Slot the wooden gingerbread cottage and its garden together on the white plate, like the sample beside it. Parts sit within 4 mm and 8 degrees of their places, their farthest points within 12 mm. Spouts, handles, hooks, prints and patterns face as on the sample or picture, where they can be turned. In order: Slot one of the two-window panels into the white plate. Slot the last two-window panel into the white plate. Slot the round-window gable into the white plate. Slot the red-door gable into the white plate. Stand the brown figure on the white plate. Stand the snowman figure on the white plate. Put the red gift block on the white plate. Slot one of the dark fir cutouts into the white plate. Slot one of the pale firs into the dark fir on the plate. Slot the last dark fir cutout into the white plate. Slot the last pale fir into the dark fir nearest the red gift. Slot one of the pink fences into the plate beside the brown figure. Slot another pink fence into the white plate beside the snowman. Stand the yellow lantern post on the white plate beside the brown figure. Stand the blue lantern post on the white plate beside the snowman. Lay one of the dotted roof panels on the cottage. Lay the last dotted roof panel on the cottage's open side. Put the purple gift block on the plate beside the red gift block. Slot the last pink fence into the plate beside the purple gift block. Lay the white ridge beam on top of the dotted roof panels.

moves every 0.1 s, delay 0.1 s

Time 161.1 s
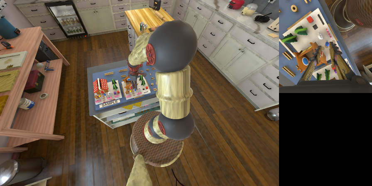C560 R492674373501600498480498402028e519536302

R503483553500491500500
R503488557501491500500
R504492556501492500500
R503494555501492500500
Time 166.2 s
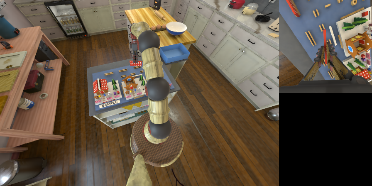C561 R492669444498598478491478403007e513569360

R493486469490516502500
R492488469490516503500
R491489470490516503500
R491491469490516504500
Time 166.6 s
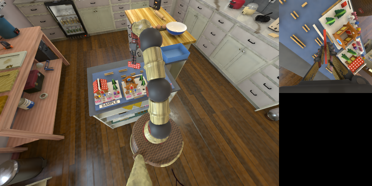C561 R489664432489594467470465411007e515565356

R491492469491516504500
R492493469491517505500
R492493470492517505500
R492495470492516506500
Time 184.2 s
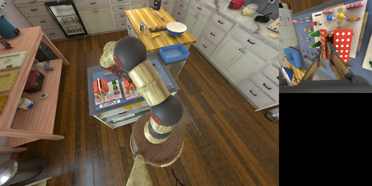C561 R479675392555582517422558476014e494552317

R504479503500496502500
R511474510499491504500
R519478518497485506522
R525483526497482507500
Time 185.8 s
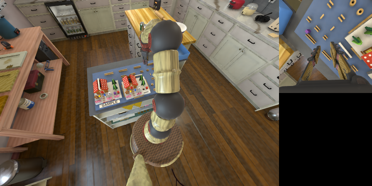C561 R522666440509597521462523410036e523548330

R533512535494482501500
R532514533494482501500
R530516532494482501500
R528520530493482500500
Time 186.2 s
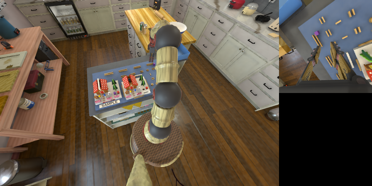C561 R536672454502599512486512402036e530559347

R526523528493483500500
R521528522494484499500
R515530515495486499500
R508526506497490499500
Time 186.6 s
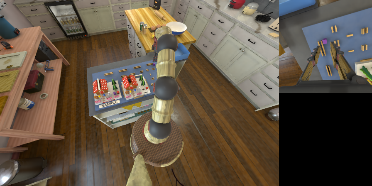C561 R546684465500600501511501401036e536576363

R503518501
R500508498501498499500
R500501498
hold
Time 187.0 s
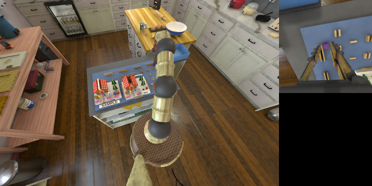C561 R547691466501600499518499402036e538583368

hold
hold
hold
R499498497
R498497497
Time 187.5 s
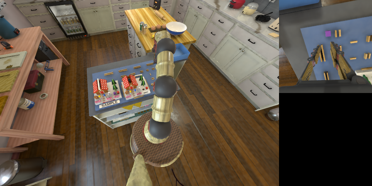C561 R547691467501600499518499402036e538583368

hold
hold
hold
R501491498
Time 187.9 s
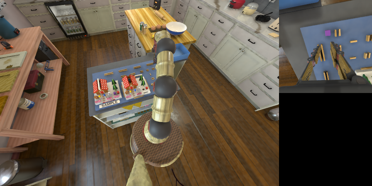C561 R547691466501600500518499402036e538583368

R505484498500499500500
R516481498500498500500
R527486497500496500500
R529498498500496501500
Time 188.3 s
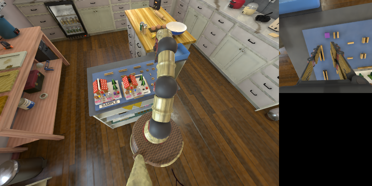C561 R552686466501600499520499402036e539581367

R524509498500497500500
R512514498500498500500
R503511498
R499506498
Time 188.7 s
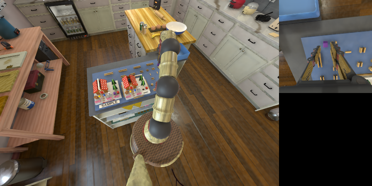C561 R559690466500600499524499403036e543583368

hold
hold
hold
R501502498
R501507498500501500500
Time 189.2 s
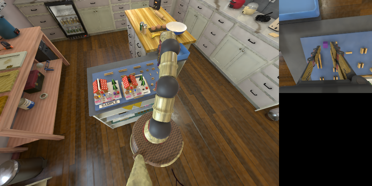C561 R559691466500600500524499403036e544584368

R500513498
R500514499500500500464
R499511498
R500507498
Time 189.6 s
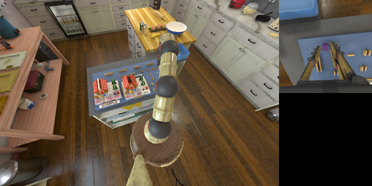C561 R559697466500600499523499403036e544587369

hold
R500499498
hold
hold
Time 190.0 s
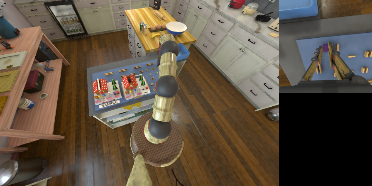C561 R559699466500600499523499403019e544588370

hold
hold
R500488499
R499477498
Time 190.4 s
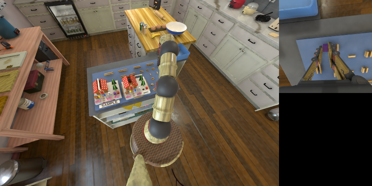C561 R559699465500600499523499403018e544588370

R497465493501500500500
R493460484501500501500
R487461473
R482468463500499502500
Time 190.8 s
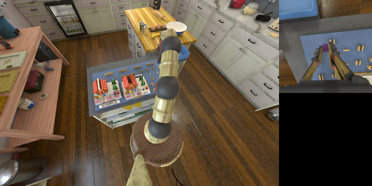C561 R557685462500600501523501403018e543579364

R478476456500499502500
R477481454500499502500
R476486453500499502500
R476488452500499502500
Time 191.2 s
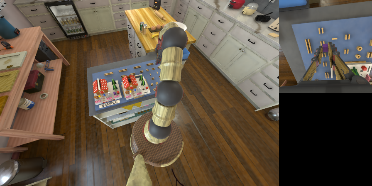C561 R548676445497600502525503403018e539562351

R476490452500499502500
R476492451500499502500
R475494451500499502500
R475495451500499502500
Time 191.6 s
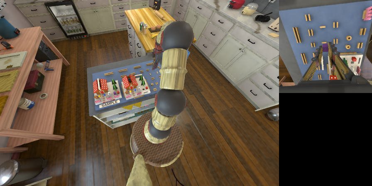C561 R538672425495600504526505404018e534550335

R476497451500499502500
R476499451500499502500
R475500452500500503500
R475502452
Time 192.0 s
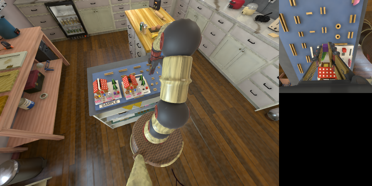C561 R527672406492600505527507404018e530542319

R476505452500499502500
R476508452500498502500
R478514455500499503500
R480521461500499503500
